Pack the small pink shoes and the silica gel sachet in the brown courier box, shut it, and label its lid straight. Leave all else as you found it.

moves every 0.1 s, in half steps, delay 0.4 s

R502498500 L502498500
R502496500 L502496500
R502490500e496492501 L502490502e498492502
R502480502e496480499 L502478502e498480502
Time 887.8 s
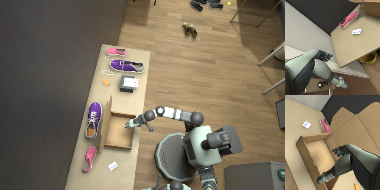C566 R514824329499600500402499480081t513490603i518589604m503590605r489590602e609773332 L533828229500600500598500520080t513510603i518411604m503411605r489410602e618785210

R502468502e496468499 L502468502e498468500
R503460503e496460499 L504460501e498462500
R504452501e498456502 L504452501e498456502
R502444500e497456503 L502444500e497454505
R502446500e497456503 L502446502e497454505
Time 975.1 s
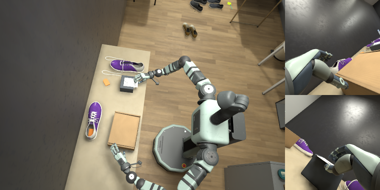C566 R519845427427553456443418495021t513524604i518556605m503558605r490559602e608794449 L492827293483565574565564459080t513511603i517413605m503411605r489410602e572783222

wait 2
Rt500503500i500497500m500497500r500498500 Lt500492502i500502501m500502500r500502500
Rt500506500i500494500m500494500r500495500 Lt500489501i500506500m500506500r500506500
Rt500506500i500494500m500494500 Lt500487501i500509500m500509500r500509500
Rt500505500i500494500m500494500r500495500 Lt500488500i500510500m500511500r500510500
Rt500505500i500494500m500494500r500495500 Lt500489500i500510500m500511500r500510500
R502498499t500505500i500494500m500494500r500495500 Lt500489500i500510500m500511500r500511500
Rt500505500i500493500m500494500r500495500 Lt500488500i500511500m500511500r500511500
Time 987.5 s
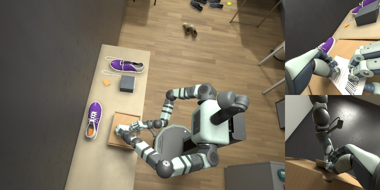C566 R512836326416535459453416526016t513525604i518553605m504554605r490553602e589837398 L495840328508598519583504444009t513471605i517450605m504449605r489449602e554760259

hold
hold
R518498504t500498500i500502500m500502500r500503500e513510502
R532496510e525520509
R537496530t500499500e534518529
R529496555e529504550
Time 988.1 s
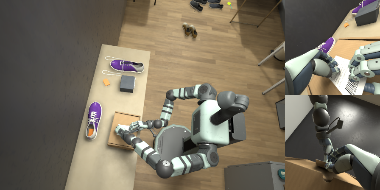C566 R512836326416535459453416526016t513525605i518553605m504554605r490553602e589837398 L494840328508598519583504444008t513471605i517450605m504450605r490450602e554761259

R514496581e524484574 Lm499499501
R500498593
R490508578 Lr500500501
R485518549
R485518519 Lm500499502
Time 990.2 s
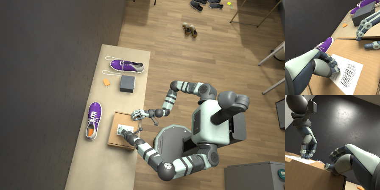C566 R515838348416535459453416527018t513525604i518555605m504555605r490556602e598835417 L501840326508598519583504444009t513471605i517450605m504449605r490450602e555759256

L530500527
L514498547
L488498545
L465496532
L449498518
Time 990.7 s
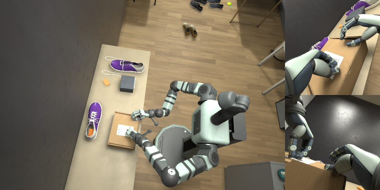C566 R515838348416535459453416527019t512524604i518555605m504555605r490556602e598835417 L515841325509598519583504444008t513471605i517450605m504451605r490450602e559756250

L443500512m500500499
Rt498497500 L439502510
L442504511
L452504508
L465506507r500499501
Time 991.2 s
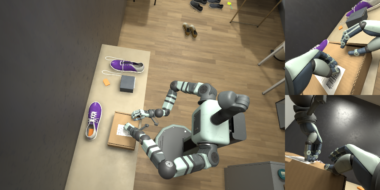C566 R515838348416535459453416527019t513524604i518555605m504555605r490556602e598835417 L508840333509598519583503444008t513471605i517450605m504451606r490449602e556756258

L481506503m499497501
Lm499497502r499497502
Lm499496502r499495502
Lm500496502
R497508499t498494500i500502500m500502500r500502500 L499504498t500501500i500498501m500494503r499493502
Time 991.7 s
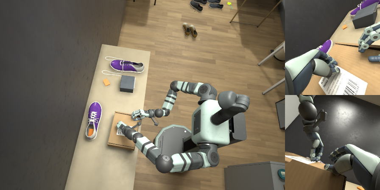C566 R515838348416535459453416527019t513524604i518555605m504555605r490556602e598835417 L496841336509598519583504444007t513471605i517450605m504453604r490453601e553760266

R497498499t498490500i500506500m500505500r500505500 L499494498t500505500i500495500m500489503r500490502
R500484500t498485499i500509500m500509500r500508500 L501480497t500508500i500492500m500485502r500484502
R505462502t498482499i500511500m500510500r500510500 L505456493t500510500i500490500m500484501r500486500
R514444506t499484499m500508500r500508500 L511432483t500511500i500489500m500489499
R536436517t501496500e510484531 L519422456t500511500i500489500m500493499r500494499
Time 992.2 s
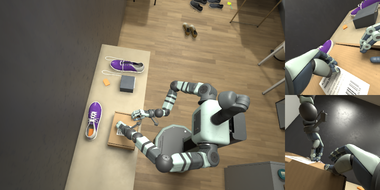C566 R515837348416535459453416527022t513522604i518556605m504556605r490557602e598835417 L496840336508598519583504444009t513472605i517449606m503451605r489450602e553760266

R555440527t502504501 L526424434m500498499
R565446533t502507501 L526432422
R560452531 L524440426
R546464527 L520454439
R534474521t500501500 L514466458
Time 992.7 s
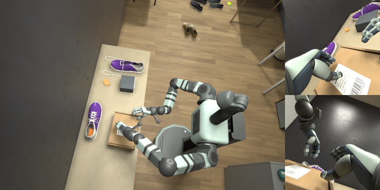C566 R519826351415534459453416526051t511504604i518568605m504568605r490568602e598832421 L497827330509598519583504444041t513486605i517434605m503432606r489433602e557752261

R520486512 L507480480
L503492494
hold
hold
hold
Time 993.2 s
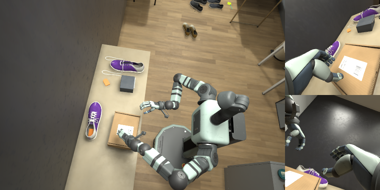C566 R531817358415534459453416526045t513510605i518568605m504568605r490568602e604828430 L502814315509598520583504444044t513489605i517432605m503432605r489432602e567744246

hold
R504500498
hold
hold
hold
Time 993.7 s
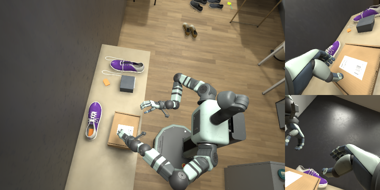C566 R531816358415534459453416526045t513510605i518568605m504568605r490568602e605828431 L502814314509598519583503444044t513489605i517432605m503432605r489432602e567744246

hold
hold
hold
hold
hold
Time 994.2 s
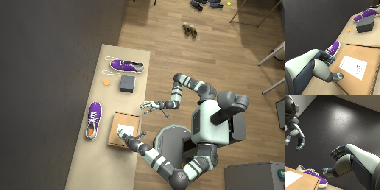C566 R532817358415534459453416526045t513510605i518568605m504568605r490568602e605828431 L502814314509598519583503444044t513489605i517432605m503432605r489432602e567744246

done
